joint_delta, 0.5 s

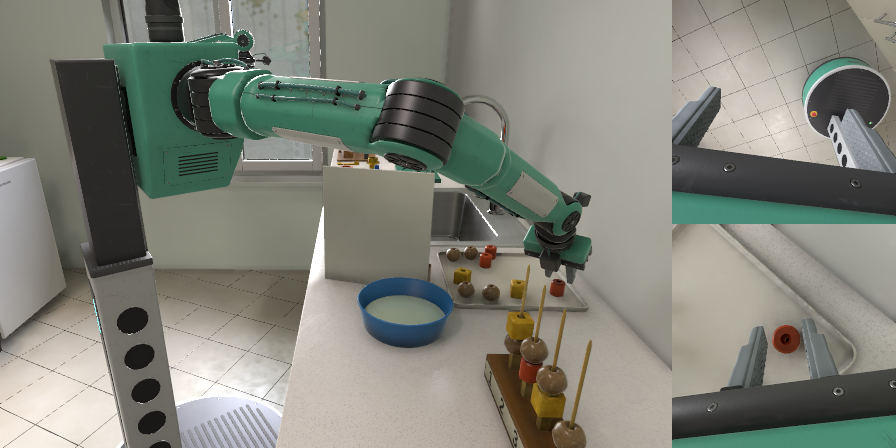R joints 94 76 -123 80 -68 28 -24, 629 -611 963, 55 14 -82, 25 -97 0, 32. L joints 127 87 -112 112 98 -104 25, 442 514 1217, 0 0 -100, 0 -100 0, 110. Torso joints 756. Base. Camera -229 -1082 1409, 51 78 -36, 84 -55 -1

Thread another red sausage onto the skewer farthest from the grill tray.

R448483512477541463460493 B500500500
